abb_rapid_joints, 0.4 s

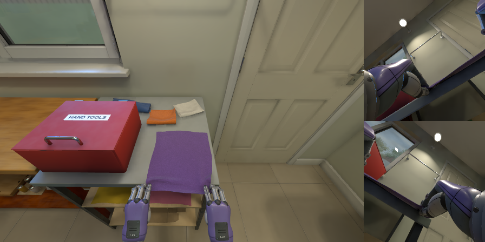R joints 46 38 -104 109 -87 -100 110, 352 -89 860, 92 1 -38, 38 0 92, 0, tips 14 38 126, 23 49 125, 4 49 126, -13 47 122. L joints 33 43 -88 110 -94 -90 113, 356 114 861, 93 0 -38, -38 0 -93, 0, tips 13 -37 125, 18 -51 126, 4 -47 126, -13 -47 121. Torso joints 452. Base. Head 0 42. Camera 161 0 1344, 74 0 -67, 0 -100 0
T_ROB_R: MoveAbsJ [45.7,38.0,-103.8,109.1,-87.4,-100.1,109.9], vmax, fine, tool0;
T_ROB_R: g_MoveTo 0.0;
T_ROB_R: Set_thumb [14.1,37.7,125.7];
T_ROB_R: Set_index [22.7,49.2,125.3];
T_ROB_R: Set_middle [3.8,48.9,126.5];
T_ROB_R: Set_ring [-12.9,47.3,122.0];
T_ROB_L: MoveAbsJ [33.3,42.6,-87.5,109.9,-93.7,-89.8,113.0], vmax, fine, tool0;
T_ROB_L: g_MoveTo 0.0;
T_ROB_L: Set_thumb [12.5,-37.0,125.2];
T_ROB_L: Set_index [18.3,-51.0,125.6];
T_ROB_L: Set_middle [3.9,-47.2,125.9];
T_ROB_L: Set_ring [-12.8,-47.3,121.2];
Set_torso [452.1];
Set_base [0.0,0.0,0.0];
Set_head [-0.1,41.9];

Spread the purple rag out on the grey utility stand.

T_ROB_R: MoveAbsJ [44.5,38.2,-102.4,108.9,-88.3,-99.2,110.0], vmax, fine, tool0;
T_ROB_R: g_MoveTo 28.6;
T_ROB_R: Set_thumb [15.0,23.4,123.9];
T_ROB_R: Set_index [20.8,69.3,126.0];
T_ROB_R: Set_middle [4.6,70.9,125.5];
T_ROB_R: Set_ring [-12.9,69.2,121.9];
T_ROB_L: MoveAbsJ [33.3,42.4,-87.6,109.2,-94.1,-90.0,113.2], vmax, fine, tool0;
T_ROB_L: g_MoveTo 28.0;
T_ROB_L: Set_thumb [15.1,-22.9,124.3];
T_ROB_L: Set_index [21.2,-68.7,125.8];
T_ROB_L: Set_middle [4.0,-67.3,125.8];
T_ROB_L: Set_ring [-12.8,-66.9,121.8];
